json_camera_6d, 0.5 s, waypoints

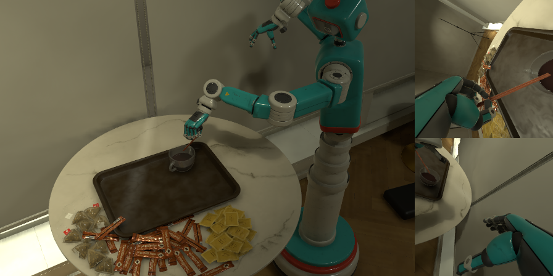R 183 -304 1484, 2 78 62, -97 -15 21, 63, tips 10 -8 81, 14 69 82, 3 70 83, -8 70 80, -19 69 68. L -42 5 1374, 5 91 41, 83 -26 49, 0, tips 11 -24 72, 12 -36 73, 4 -29 46, -6 -27 41, -14 -26 37. Camera 1026, -1 -78 -62
{"right": {"position": [0.183, -0.304, 1.484], "rotation": [-0.259, 0.604, -0.754, -0.966, -0.150, 0.212], "gripper": 0.063, "thumb": [0.010, -0.008, 0.081], "index": [0.014, 0.069, 0.082], "middle": [0.003, 0.070, 0.083], "ring": [-0.008, 0.070, 0.080], "little": [-0.019, 0.069, 0.068]}, "left": {"position": [-0.042, 0.005, 1.374], "rotation": [-0.553, -0.318, 0.770, 0.832, -0.264, 0.489], "gripper": 0.000, "thumb": [0.011, -0.024, 0.072], "index": [0.012, -0.036, 0.073], "middle": [0.004, -0.029, 0.046], "ring": [-0.006, -0.027, 0.041], "little": [-0.014, -0.026, 0.037]}}

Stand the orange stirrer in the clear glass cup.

{"right": {"position": [0.183, -0.304, 1.484], "rotation": [-0.259, 0.603, -0.754, -0.966, -0.151, 0.211], "gripper": 0.063, "thumb": [0.010, -0.008, 0.081], "index": [0.014, 0.069, 0.082], "middle": [0.003, 0.070, 0.083], "ring": [-0.008, 0.070, 0.080], "little": [-0.019, 0.069, 0.068]}, "left": {"position": [-0.045, 0.047, 1.410], "rotation": [-0.567, -0.437, 0.699, 0.824, -0.271, 0.498], "gripper": 0.000, "thumb": [0.012, -0.027, 0.071], "index": [0.013, -0.033, 0.072], "middle": [0.004, -0.029, 0.046], "ring": [-0.007, -0.027, 0.041], "little": [-0.014, -0.026, 0.037]}}
